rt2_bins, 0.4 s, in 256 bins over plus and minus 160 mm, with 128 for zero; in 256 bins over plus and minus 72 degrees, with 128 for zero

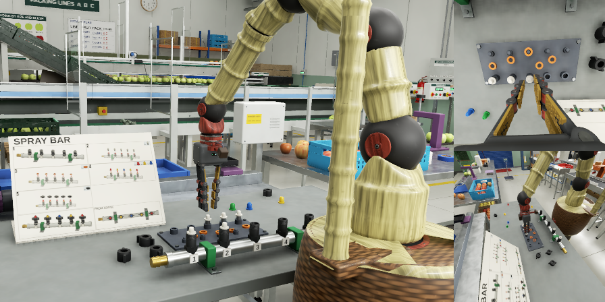R 564 135 938, 0 0 -100, 1 100 0, 22. Base. Camera -601 763 1337, 85 -50 -18, -50 -87 4

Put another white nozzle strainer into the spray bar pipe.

0 128 128 109 128 128 128 241 128 128 128
